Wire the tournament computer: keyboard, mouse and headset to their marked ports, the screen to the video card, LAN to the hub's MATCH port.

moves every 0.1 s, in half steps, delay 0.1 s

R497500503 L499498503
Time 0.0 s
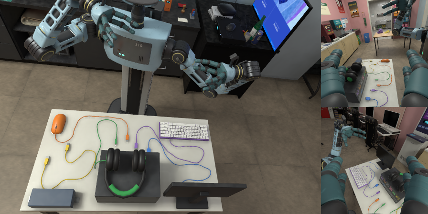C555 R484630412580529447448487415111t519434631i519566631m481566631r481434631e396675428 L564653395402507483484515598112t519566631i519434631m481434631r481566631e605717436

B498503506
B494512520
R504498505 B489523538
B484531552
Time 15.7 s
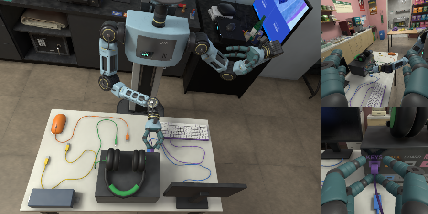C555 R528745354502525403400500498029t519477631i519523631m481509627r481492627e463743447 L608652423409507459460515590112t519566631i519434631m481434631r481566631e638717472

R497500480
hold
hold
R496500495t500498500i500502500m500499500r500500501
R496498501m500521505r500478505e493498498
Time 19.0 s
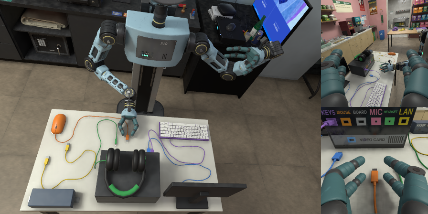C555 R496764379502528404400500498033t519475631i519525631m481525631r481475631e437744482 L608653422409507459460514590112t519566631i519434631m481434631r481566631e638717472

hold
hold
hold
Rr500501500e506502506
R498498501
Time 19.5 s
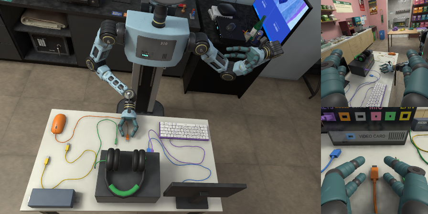C555 R496767379502528404400500498033t519475631i519525631m481525631r481475631e439744484 L608653422409507459460515590112t519566631i519434631m481434631r481566631e638717472

hold
hold
Rm500499500
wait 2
Rt500502500i500498500m500485501r500514501
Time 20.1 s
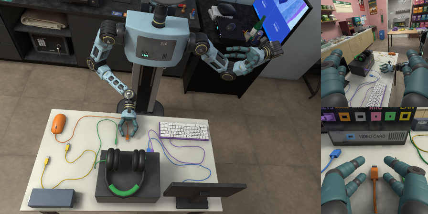C555 R496767379502528404400500498033t519475631i519525631m481525631r481475631e439745484 L608653422409507459460515590112t519566631i519434631m481434631r481566631e638717472

Rm500475491r500525491
Rm500475490r500525490
Rm500476488r500524488
Rm500476487r500524487
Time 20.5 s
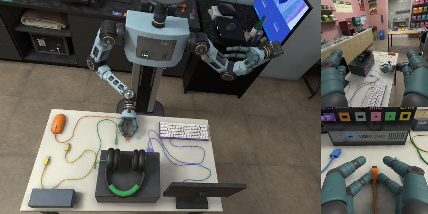C555 R496767379502528404400500498029t519477631i519523631m481513630r481487629e439745484 L608653422409507459460514590112t519566631i519434631m481434631r481566631e638717472

hold
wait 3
R499480503e514502516
R502460499e526504520
R517442488
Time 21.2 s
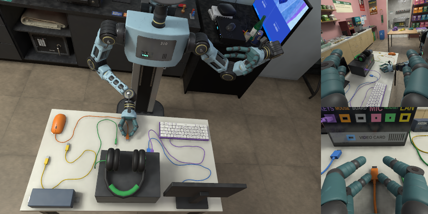C555 R496765379502528404400500498029t519477631i519523631m481513630r481487629e440745485 L608653422409507459460514590112t519566631i519434631m481434631r481566631e638717472

R533434473
R551436458
R564444447
R571450443
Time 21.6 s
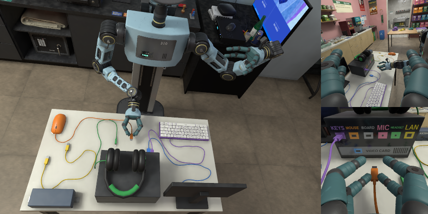C555 R503754374502528404400500498029t519477631i519523631m481513630r481487629e447747483 L608653422409507458460515590112t519566631i519434631m481434631r481566631e638717472

R570454445e572506429
R559460456498500501500e559500441
R544470467e543498455
R524482483
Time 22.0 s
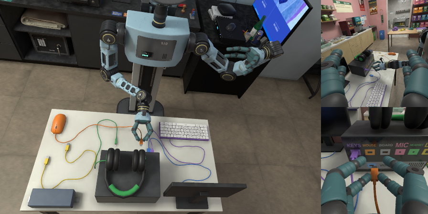C555 R515746364501527404400499499029t519477631i519523631m481513630r481487629e461749471 L608653422409507458460514590112t519566631i519434631m481434631r481566631e638717472

hold
hold
hold
hold
R498500501
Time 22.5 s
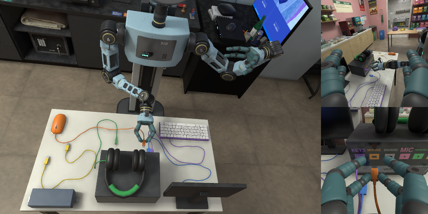C555 R517744362501527404400500498029t519477631i519523631m481513630r481487629e464748468 L608653422409507459460515590112t519566631i519434631m481434631r481566631e638717472

R499500490501500497500
R498500471
R498500458
R499500456502500499500
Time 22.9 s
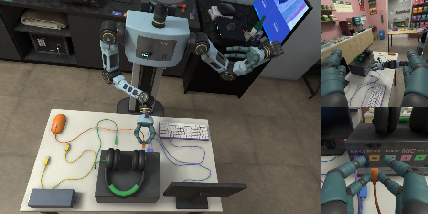C555 R517745359502528404400500498029t519477631i519523631m481513630r481487629e464748466 L608653422409507458460515590112t519566631i519434631m481434631r481566631e638717472

R500500464
R497498473
R498498482
R497498486
